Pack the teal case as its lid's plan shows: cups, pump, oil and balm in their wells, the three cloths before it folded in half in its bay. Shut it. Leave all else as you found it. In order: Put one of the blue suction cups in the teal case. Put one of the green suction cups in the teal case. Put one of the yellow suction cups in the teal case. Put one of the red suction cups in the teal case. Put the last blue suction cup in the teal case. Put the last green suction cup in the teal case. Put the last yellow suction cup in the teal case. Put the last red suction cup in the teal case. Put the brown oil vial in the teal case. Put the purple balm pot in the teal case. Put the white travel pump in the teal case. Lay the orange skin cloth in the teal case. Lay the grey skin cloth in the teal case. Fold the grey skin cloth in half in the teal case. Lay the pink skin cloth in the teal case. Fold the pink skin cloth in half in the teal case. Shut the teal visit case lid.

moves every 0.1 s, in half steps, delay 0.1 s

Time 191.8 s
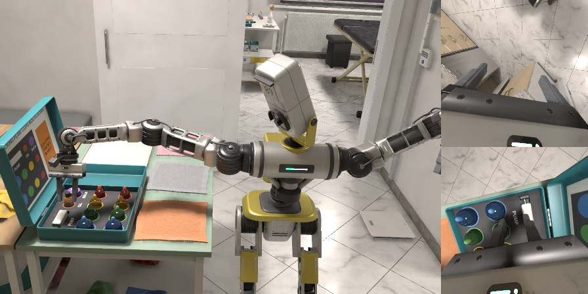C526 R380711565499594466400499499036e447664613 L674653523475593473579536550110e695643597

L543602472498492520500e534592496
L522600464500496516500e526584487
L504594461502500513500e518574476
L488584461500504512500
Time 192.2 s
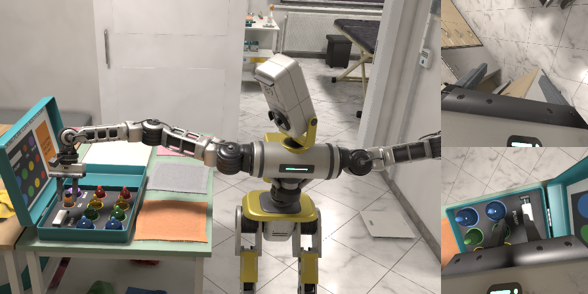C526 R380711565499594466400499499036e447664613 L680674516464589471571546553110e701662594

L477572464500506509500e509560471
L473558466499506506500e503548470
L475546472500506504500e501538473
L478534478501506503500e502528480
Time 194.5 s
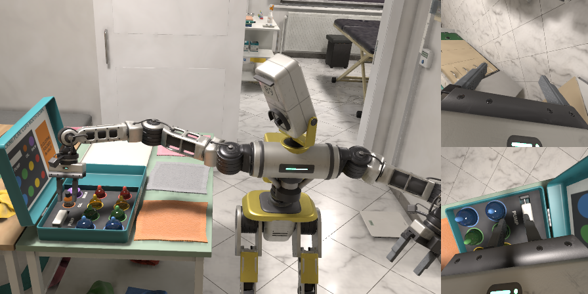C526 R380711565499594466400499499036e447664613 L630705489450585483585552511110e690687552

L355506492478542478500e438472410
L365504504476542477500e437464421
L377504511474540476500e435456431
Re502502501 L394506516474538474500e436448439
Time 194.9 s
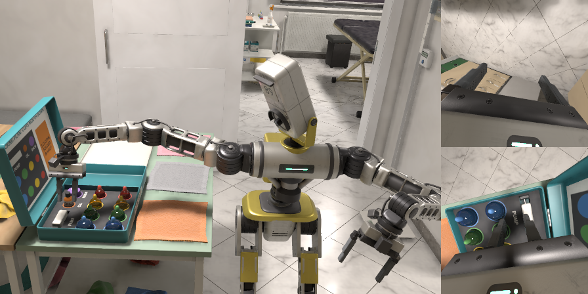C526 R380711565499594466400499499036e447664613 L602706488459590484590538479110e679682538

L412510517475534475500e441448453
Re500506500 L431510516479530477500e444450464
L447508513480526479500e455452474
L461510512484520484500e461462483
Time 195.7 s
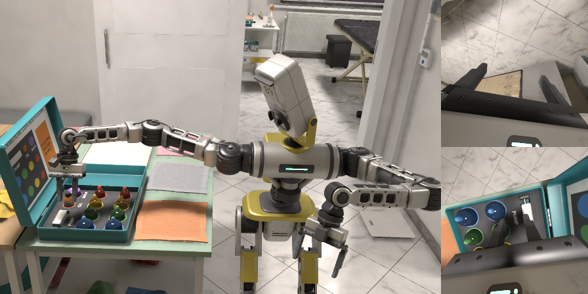C526 R380711565499594466400499499036e447665613 L576710494478593470580500440110e659664524

hold
R533494475500506500524
R565490449500512500500
R579488441500514500500
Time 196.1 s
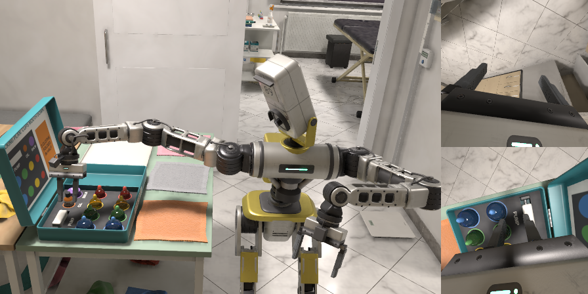C526 R385710562498594466400499502060e449663617 L576710494478593470580500440110e659664524

R577488440501514498500
R577488440501514498500
R577488440500514500500
R576488442499514497500
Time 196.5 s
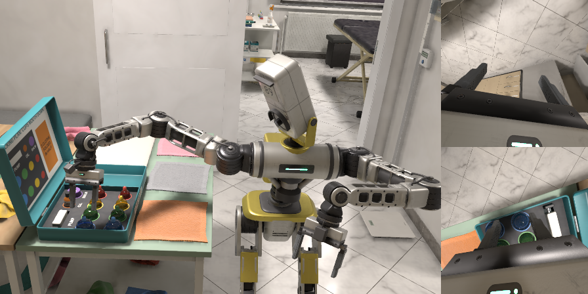C526 R400708550495594468401499511060e451659621 L576710493478593470580500441110e659664524

R575490441499514497500e498492492
R577494438501512498500
R578500434501510498500
R578502431501508498500
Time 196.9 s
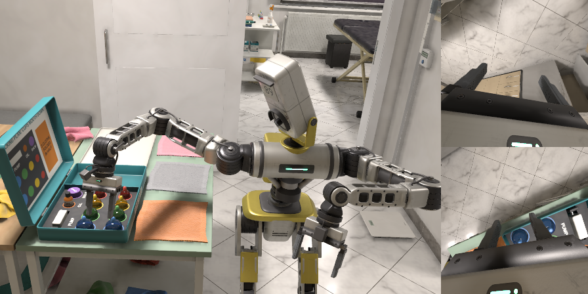C526 R416705537492595468402499521060e451656620 L576710494478593470580500441110e659664524

R578502431501508498500
R578502434500510500500
R578502434500510500500e478516442
R577502433501510498500e475530431
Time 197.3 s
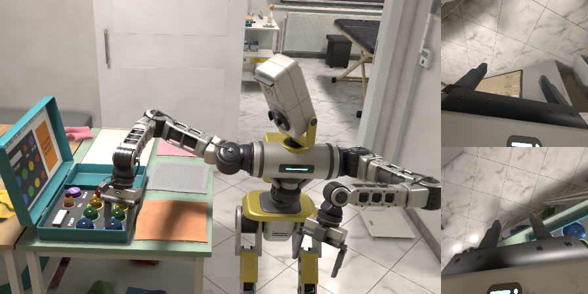C526 R434706522491595470404499528060e448655610 L576710494478593470580500441110e659664524

R578502431501510498500e474544419
R578502431501508498500
R577502433501508498500
R577502433500510500500
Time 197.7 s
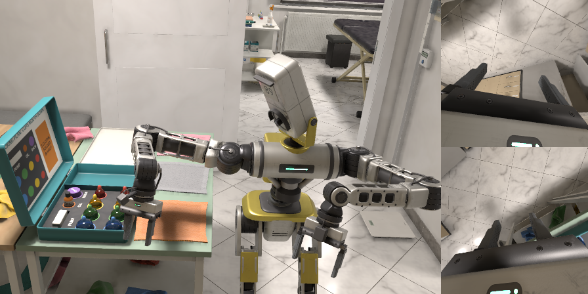C526 R453706505489595472406500535060e442669587 L576710494478593470580500441110e659664524

R578502434500510500500
R579502432501510498500
R580502435503508499500
R586504450502506501500e539522407
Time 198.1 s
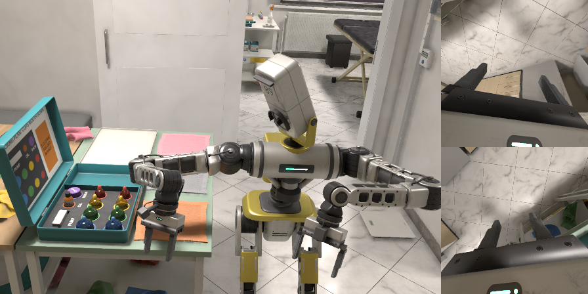C526 R470707491488596473409500542060e448685561 L576710494478593470580500441110e659664524

R591504464500506500500e533492429
R591502473500506500500e529480441
R593504474501506498500e533478441
R593504474501506498500e538472441
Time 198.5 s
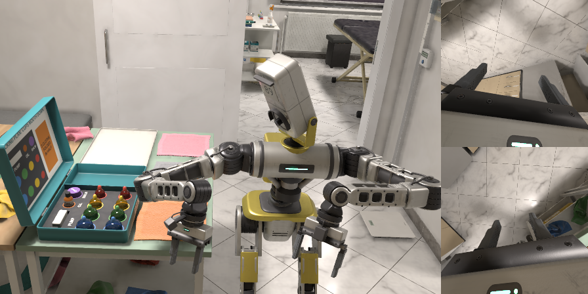C526 R490707483486596475412499547060e455682546 L576710494478593470580500441110e659664524

R593504474501506498500e541466443
R593504474501506498500e549466442
R593504474501506498500e555466444 Le500500500
R593502474501506498500e563470446
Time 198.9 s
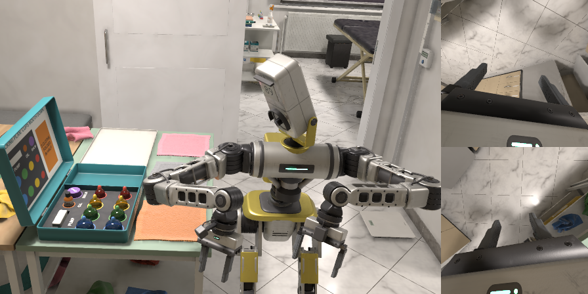C526 R510708477485596477414499551060e466675533 L576710493478593470580500441110e659663524

R591502473500506500500e569480447
R593504474500506500500e570484452
R593504474501506498500e575478457
R594502472499506497500
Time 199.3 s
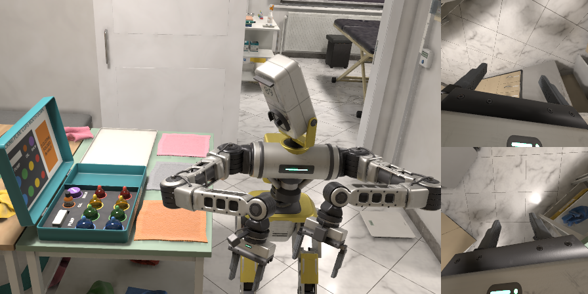C526 R528709472484596478416499555060e478671524 L576710494478593470580500441110e659664524

R591504473501506498500
R591504473501506498500
R585502475
R553500487498502499500
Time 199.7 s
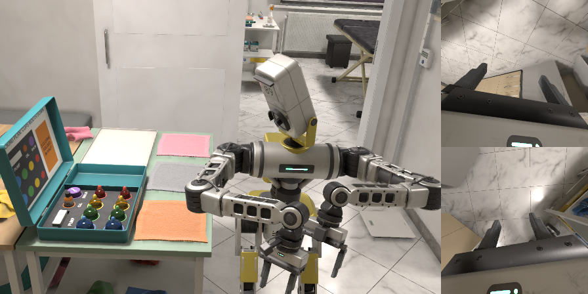C526 R548710466484597480419499559060e497669516 L576710493478593470580500441110e659664524

R518500496
hold
R498500499500500500500
hold
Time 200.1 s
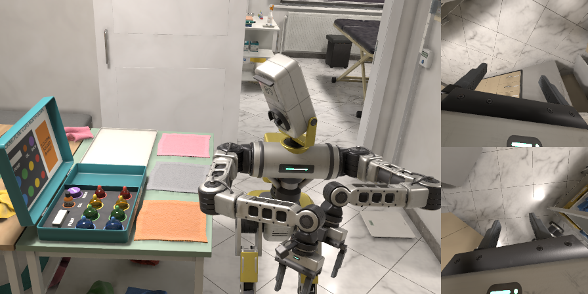C526 R555710465484597479420500560060e504668515 L576710494478593470580500441110e659664524

hold
B499500500
B492500499
B480500497
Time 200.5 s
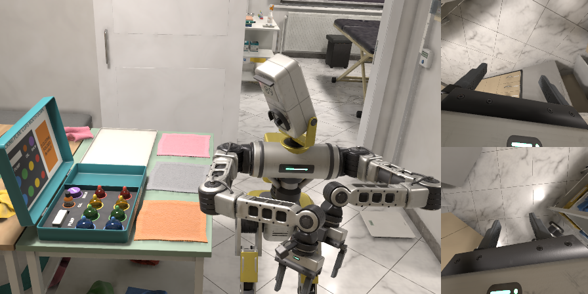C526 R555710465484597479420500560060e504668516 L576710494478593470580500440110e659664525

B466500495
B454500494
B445500492
B440501492
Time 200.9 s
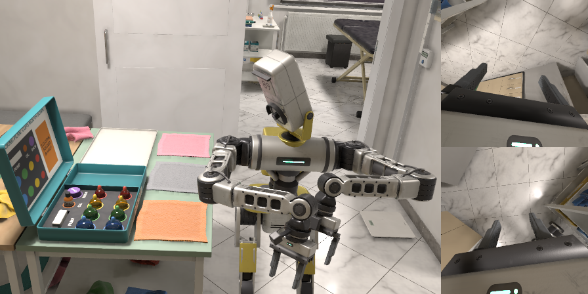C526 R552710484484597480421500561060e502668536 L574710513477593471579500439110e657664542

B440501492
B443501492
B449500492
B459500494
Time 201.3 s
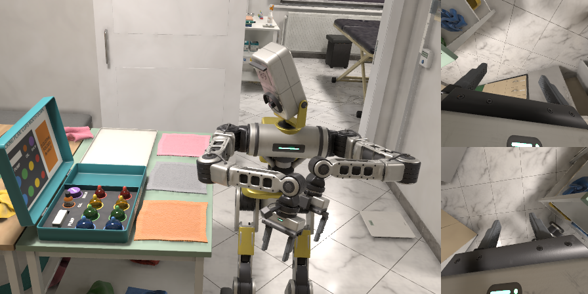C526 R549710508483597480422500563060e500668557 L572710536477593471578500437110e656664560

B472500496
B486500498
B497500497
B502500489
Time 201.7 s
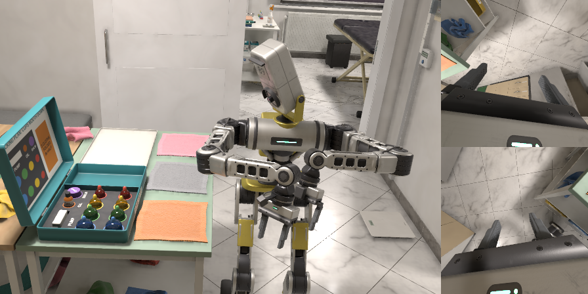C526 R547709519483596480423500564060e499668571 L570710547476593471577500436110e655664572

B501500478
B500500467
R499500502 B499500458
L498500499 B499500449
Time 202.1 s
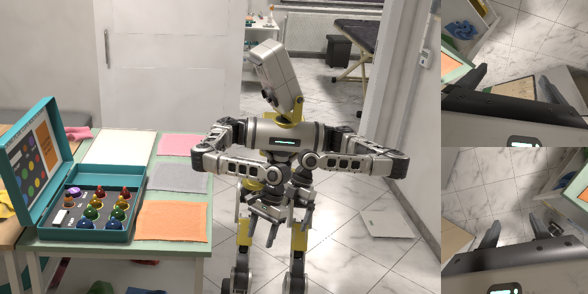C526 R535710521481597482429500571060e492668578 L560710547474593474571500429110e647664564

R497500501 B500500441
B500500433
R498500499 L498500499500502500500 B500500428
B500500425
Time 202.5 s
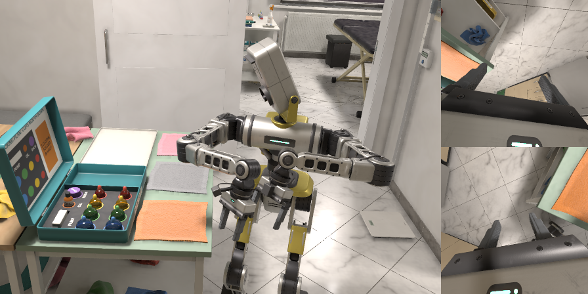C526 R509710531478597486445500583060e478669596 L539710551469593480555500416110e627664551

L500500502 B500500423
B500500421
R500500502 B500500422
B500500424
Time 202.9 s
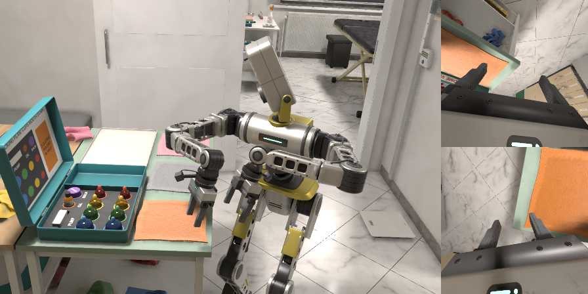C526 R484710547476597491463500593060e469669613 L518710560465593487536500407110e608664543

B500500428
B500500434
B500500441
B500500448
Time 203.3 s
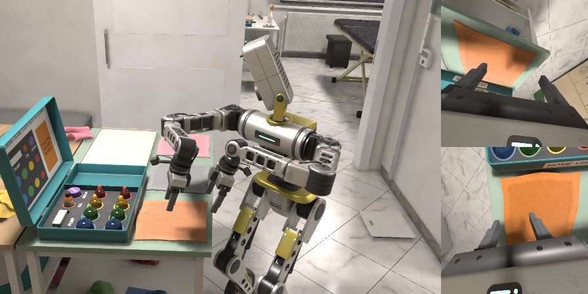C526 R462710570474597496486500599060e462669642 L498710575463593495513500401110e577664538

R501500498 B500500457
B500500467
L501500497 B500500477
B500500488
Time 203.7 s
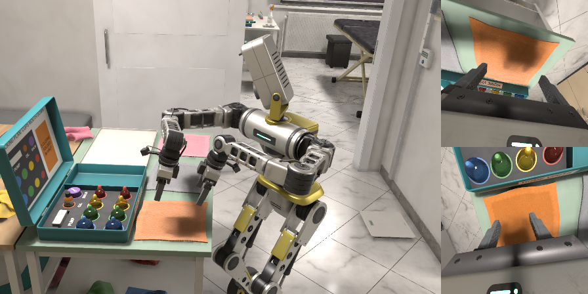C526 R454710581474597499496500600060e461669652 L490710583463593499503500400110e567664538

R501500497 L502500499500498500500
L502500499
hold
hold
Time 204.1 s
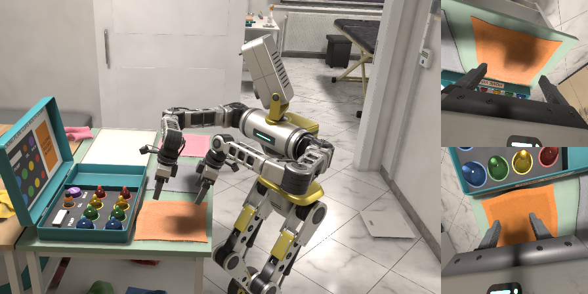C526 R453710582474597500497500600060e461669654 L489710584463593499503500400110e564664538

E502500
E516504
E543510
E577518
E608524
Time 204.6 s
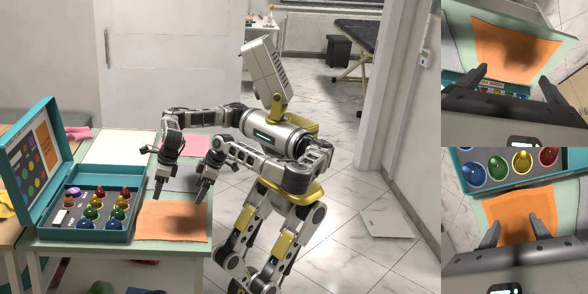C526 R453710583474597500497500600060e461669654 L489710584463593499503500400110e564664538

E631529
E642532
E639532
E623528
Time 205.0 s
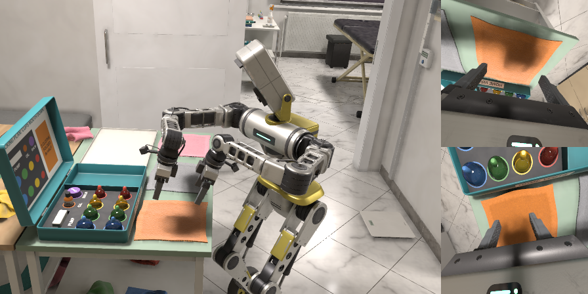C526 R453710582474597500497500600060e461669654 L489710584463593499503500400110e564664538

E596522
E561513
hold
hold
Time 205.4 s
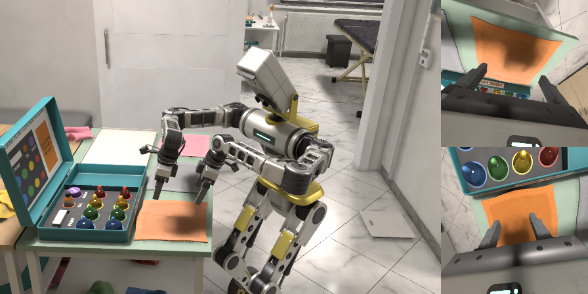C526 R453710582474597500497500600060e461669654 L489710584463593499503500400110e564664538

hold
hold
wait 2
R495530503 L496530502500500500493
R489560507500502500500 L489560504500502497500
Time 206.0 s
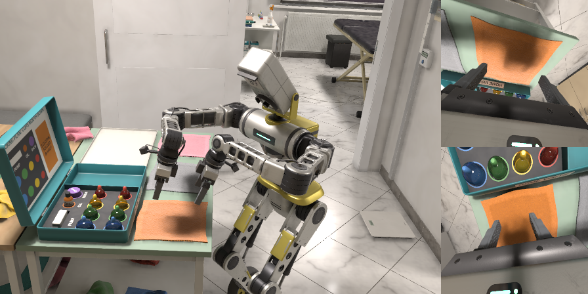C526 R453710582474597499497500600060e461670654 L489710584463593499503500400110e564665538

R485574508 L486572504501502496493
R486570507 L486568504500502497500
R489570507498502499500 L489568504500502497493
R486566507 L489566504500502497500
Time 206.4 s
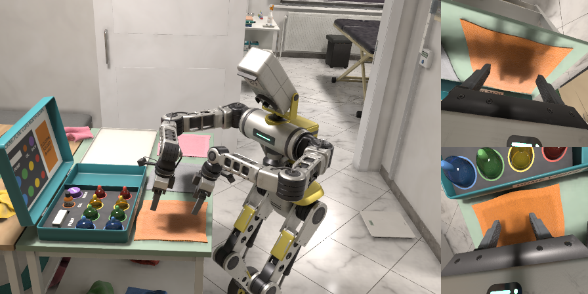C526 R450726584474597500498500600060e460678656 L486726585465594499502500400090e560672539

R491550505 L493550502500502500493
R497530503 L497530500
R500522500 L500520500500500500493
R500520500 L500520500
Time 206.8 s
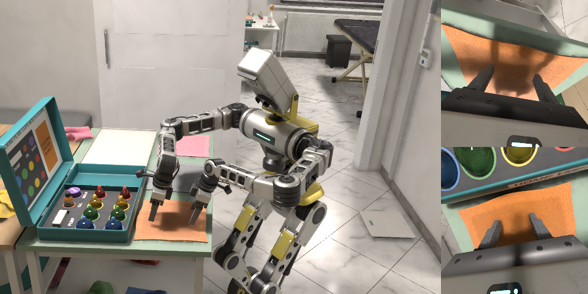C526 R449735585474597500499500600060e459682657 L485735585466594500501500400076e559677540

R501514498 L500516500500500500493
R501508498 L500510500
R500508500 L500506500500500500493
R500508500 L500508500
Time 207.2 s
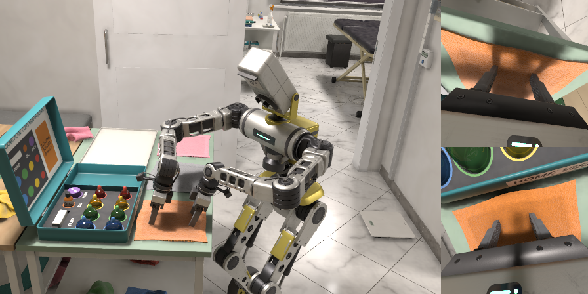C526 R449738585474597499499500600060e460683657 L485738585466594500501500400062e559678540

R500508500 L500508500500500500497
hold
hold
R500506500500500500493 L501506498501500498493
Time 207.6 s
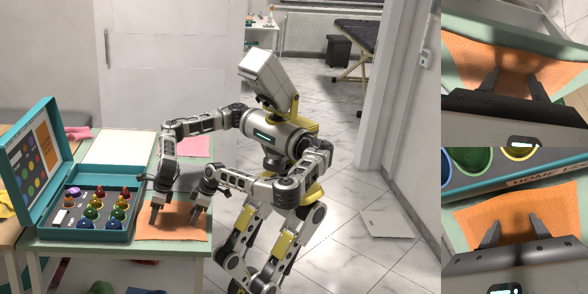C526 R449738585474597499499500600060e460683657 L485738585465594500501500400059e559678540

hold
R500506500500500500493 L501506498500500497493
hold
R499506502501500498496 L500506500500500500497
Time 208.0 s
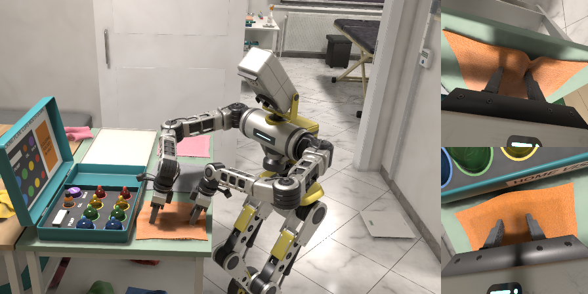C526 R449738585474596499499501600047e460683657 L485738585466594500500500400045e559678540

hold
R500506500
hold
R500506500500500500493 L501506498500500497493
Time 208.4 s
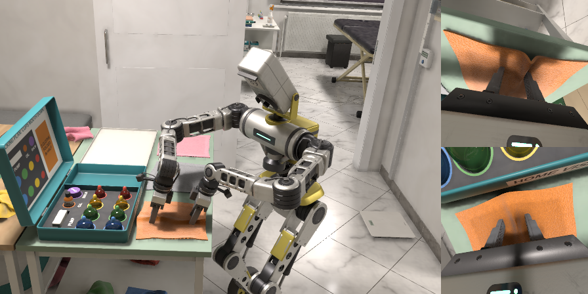C526 R449738585474597500499500600043e460683657 L485738585465594500500500400043e559678540

hold
L500506500
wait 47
R499506502501500498493 L500506500500500500493
hold
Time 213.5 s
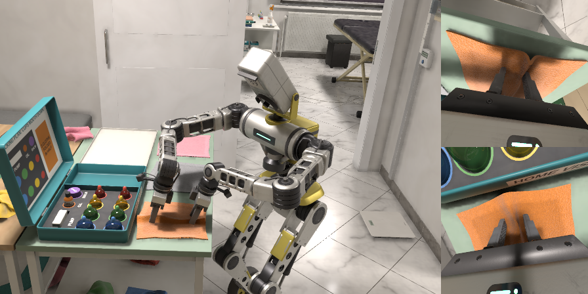C526 R449738585474597499499500600036e460683657 L485738585466594500500500400036e559678540

R500506500500500500497
L501506498501500498497
hold
hold
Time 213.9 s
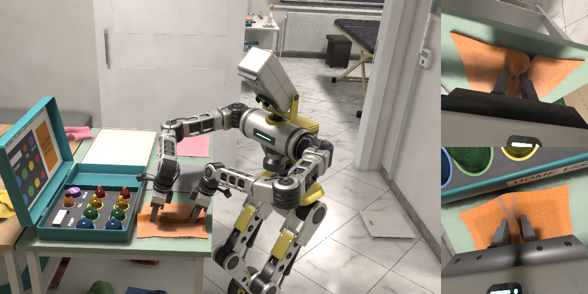C526 R449738585474597499499501600027e460683657 L485738585465594500500500400026e559678540

R499506502501500498493 L500506500498498499493
hold
hold
hold
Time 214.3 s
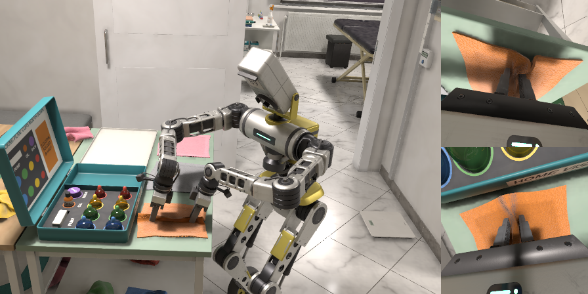C526 R449738585474597499499500600020e460683657 L485738585466594499501499400019e559678540

R500506500500500500493 L501506498501500498493
hold
R499506502500500500497 L501506498500500500497
hold
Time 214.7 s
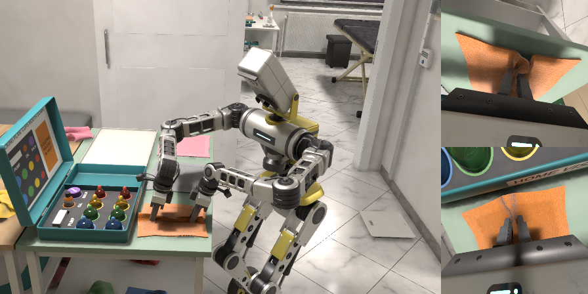C526 R449738585474597499499501600014e460683657 L485738585466594500501500400013e559678540

hold
hold
R499506502503502500495 L500506500501500498497
L500506500501500498497
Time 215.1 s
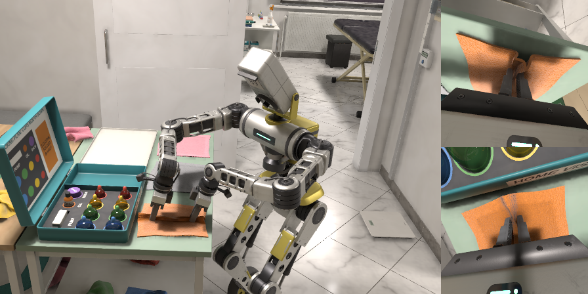C526 R449738585474597499499500600009e460683657 L485738585465594500501500400008e559678540

R499506502500500500497 L501506498500500497497
hold
hold
hold
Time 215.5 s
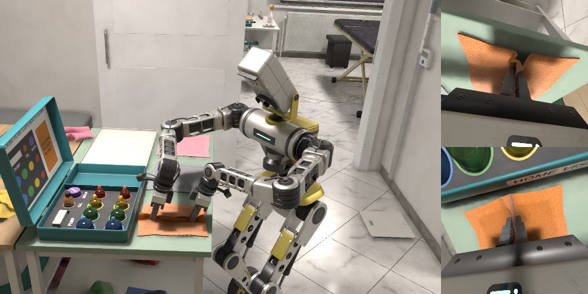C526 R449738585474597499499501600007e460683657 L485738585466594500501500400006e559678540

R499508502501500498497
R499508502501500498504
R497508500500500500504
hold
hold
